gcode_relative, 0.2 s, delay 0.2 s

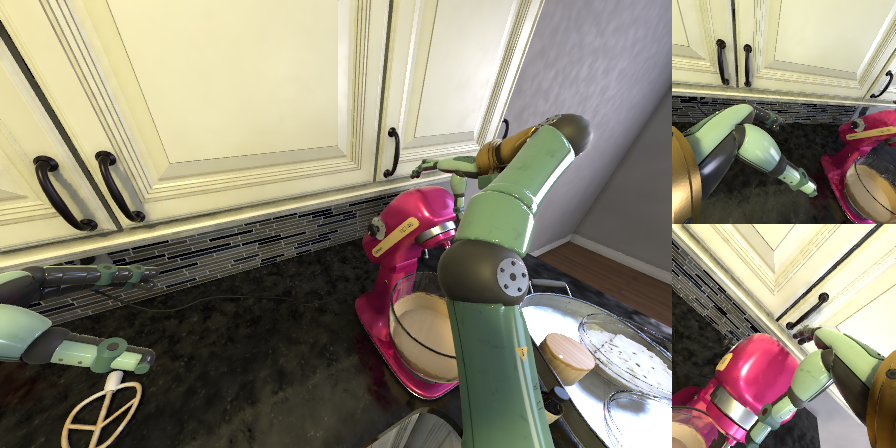R 424 -395 438, 30 2 -96, 96 -1 30, 81, tips 12 -30 90, 18 108 91, 3 109 93. L 314 54 474, 10 -81 -58, -99 -16 5, 81, tips 13 10 103, 18 -89 104, 3 -89 105. Camera 137 -40 632, 77 -37 -52, -43 -90 0

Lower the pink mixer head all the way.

T1 G91 G1 X0.8 Y0.5 Z-2.0
